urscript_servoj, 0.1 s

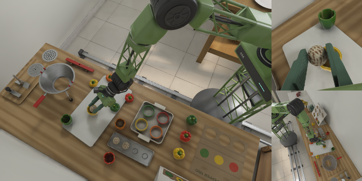R joints 4 61 102 150 41 10, 1052 9 108, 79 28 -55, 33 -94 0, 35. Torso joints 870. Base. Camera 908 403 1055, -11 -43 -90, -97 24 1
servoj([0.0715, 1.0594, 1.7845, 2.6148, 0.7178, 0.1799])
rq_move(168)
set_torso([0.870])
set_base([0.000, 0.000, 0.0000])

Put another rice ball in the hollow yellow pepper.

servoj([0.0890, 1.0815, 1.7496, 2.5859, 0.7111, 0.1965])
rq_move(172)
set_base([0.000, 0.000, -0.0002])
